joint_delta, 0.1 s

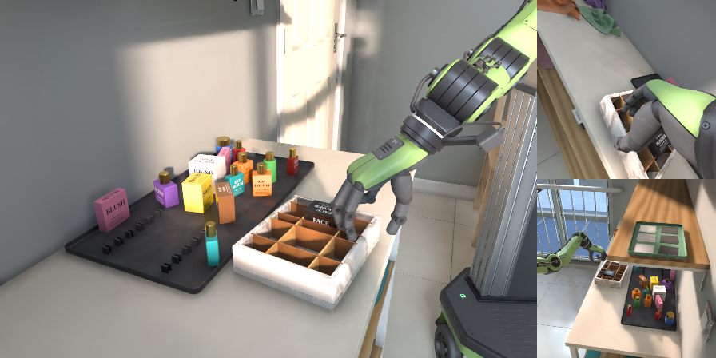R joints 42 44 46 -74 54, 527 -658 882, -2 -2 -100, 17 -99 2, 48, tips 15 15 124, 24 78 125, 6 79 125, -10 40 66. Torso joints 687. Base. Camera 1035 -775 1189, -91 -6 -41, -6 100 -1

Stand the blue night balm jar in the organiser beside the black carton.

R501501497503499499t500500500i500501499m500500500r500500500 B520499465
